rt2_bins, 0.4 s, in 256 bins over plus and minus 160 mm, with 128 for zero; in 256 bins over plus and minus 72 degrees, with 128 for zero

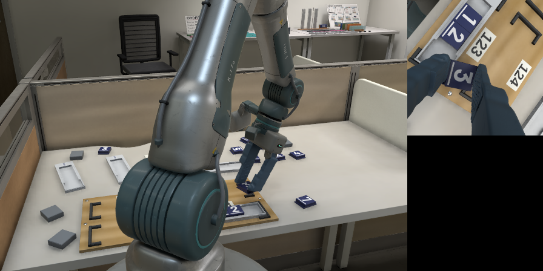R 317 -287 69, 3 40 -92, 98 19 11, 34. Base. Camera -401 147 532, 84 -38 -38, -41 -91 0

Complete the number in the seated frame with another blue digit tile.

0 99 130 118 128 128 95 179 128 128 128
